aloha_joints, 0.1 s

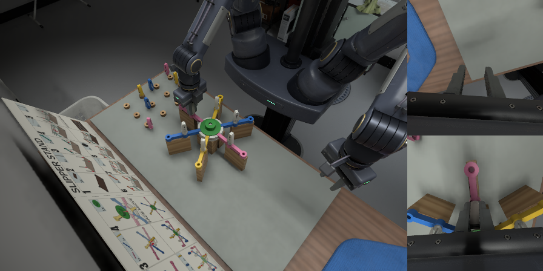R joints -49 48 -47 105 19 44 88, 443 -112 137, 0 0 -100, -100 1 0, 12. L joints 15 14 -6 105 -21 56 -34, 395 379 209, 0 0 -100, -40 -92 0, 32. Torso joints 534. Base. Camera 814 332 817, -39 -41 -83, -70 71 -2
[0.266, 0.239, -0.101, 1.824, -0.364, 0.981, -0.588, 0.29, -0.860, 0.829, -0.826, 1.839, 0.334, 0.769, 1.529, 0.11, 0.534, 0.000, 0.000, 0.000]

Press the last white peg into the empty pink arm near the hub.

[0.266, 0.239, -0.101, 1.826, -0.364, 0.979, -0.588, 0.29, -0.860, 0.831, -0.827, 1.836, 0.333, 0.771, 1.530, 0.29, 0.535, 0.000, 0.000, 0.000]
